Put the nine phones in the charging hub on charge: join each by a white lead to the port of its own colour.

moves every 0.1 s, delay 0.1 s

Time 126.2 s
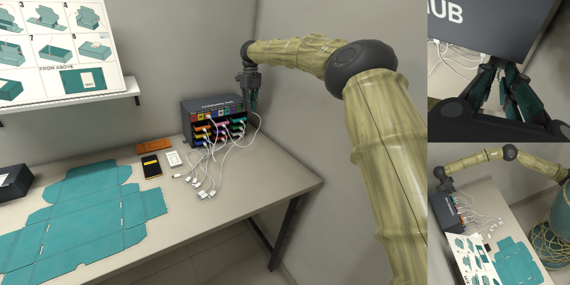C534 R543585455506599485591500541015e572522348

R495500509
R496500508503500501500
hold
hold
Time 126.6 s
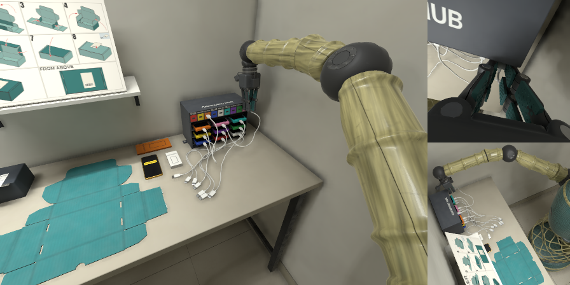C534 R543586456506599487591500541015e571523349

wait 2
R497499504e506499498
R498499502
R499499501
R499499499
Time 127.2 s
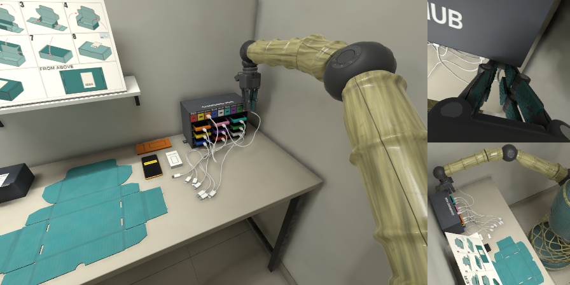C534 R543586455506599488591500541015e573522347

hold
R500499499501500501500
hold
hold
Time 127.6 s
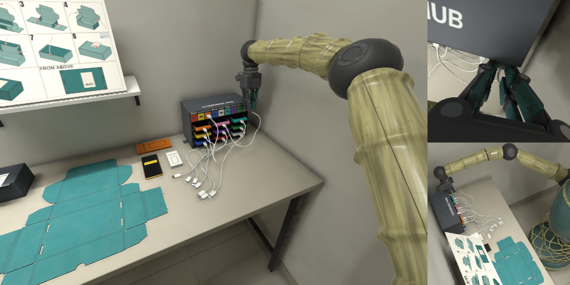C534 R543586455505599489591500541015e575521347

R500499499500500500510
R500499499500500500507
hold
hold
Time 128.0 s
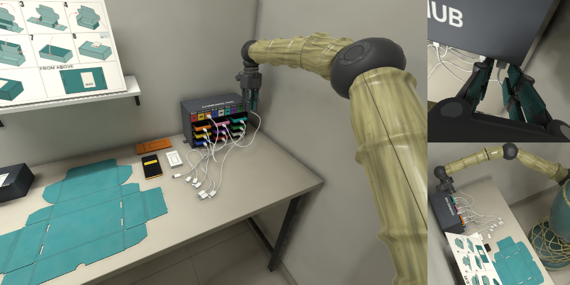C534 R543585455505599489591500541025e575520347

R499498500
R500492497
R502486491
R508484479
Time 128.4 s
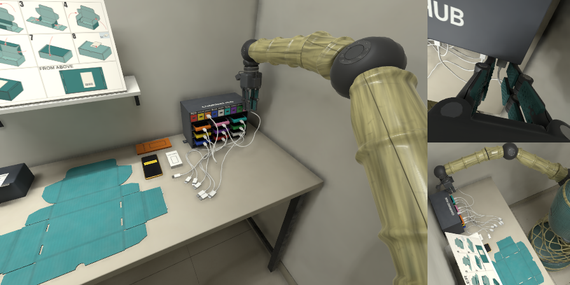C534 R544583453505599489591500541022e576518345

R511486468500499500500
R504492459500496500500
R493500455499491500500e528474474
R482506453499481500500
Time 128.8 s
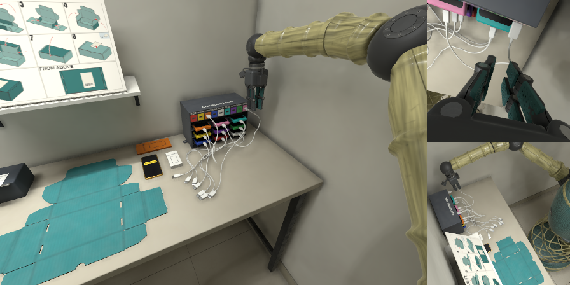C534 R545579439506599490589499545022e588504334

R476509453499472500510
R474510454498467500500
R474510457498465500500e514492488
R475510461499464500500e514496491
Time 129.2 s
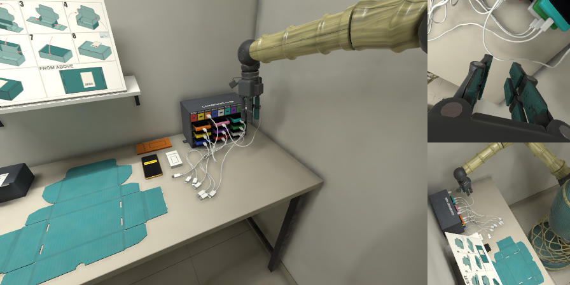C534 R534584417511599493557499582032e595497326

R476510463499463500500e511497493
R475510463499463499500e509498494
R476509463499464499500e509499495
R477509464499464500500e509500495
